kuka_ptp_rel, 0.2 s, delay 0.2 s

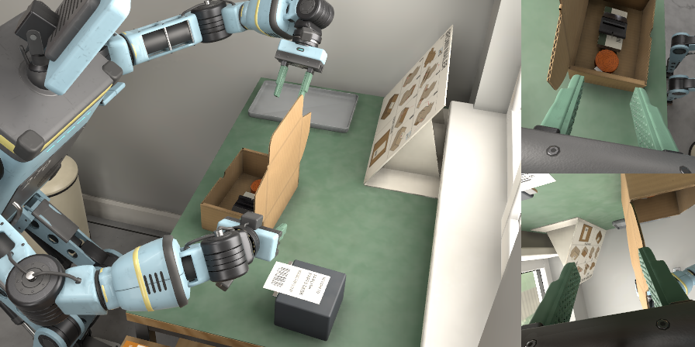R joints 115 29 -70 65 -49 64 -64, 660 -55 159, 2 91 -42, -100 2 -1, 59. L joints 133 55 -79 69 129 -98 -67, 573 332 218, -5 -65 -76, -100 4 4, 47. Torso joints 286. Base. Camera 980 -960 1046, -27 74 -62, 93 36 2

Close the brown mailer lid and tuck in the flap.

R: PTP_REL {A1 0.02, A2 0.02, A3 -0.01, A4 0.10, A5 -0.03, A6 -0.05, A7 0.07}
L: PTP_REL {A1 -2.65, A2 -3.65, A3 2.69, A4 -3.21, A5 2.56, A6 2.48, A7 -0.23}
L: GRIP(42.2)
